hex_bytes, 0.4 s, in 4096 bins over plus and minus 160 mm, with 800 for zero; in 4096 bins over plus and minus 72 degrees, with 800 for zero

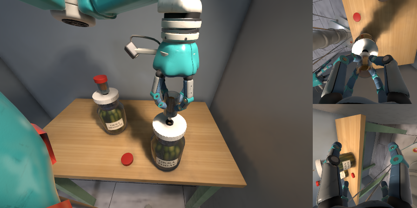R 155 338 -35, -3 62 78, -66 58 -48, 126, tips 0 -73 123, 73 0 123, 0 73 123, -73 0 123. L 36 155 209, -1 100 0, -52 -1 85, 29, tips 0 21 123, 21 0 123, 0 -21 123, -21 0 123. Base. Head 40 38. Camera 1184, 0 62 79, 100 0 0

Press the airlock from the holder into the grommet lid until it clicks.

8008008008008008000008008008008008008008008008008008008007F77FF871800800800E2E800800800800800800800800800800800800800800800800800
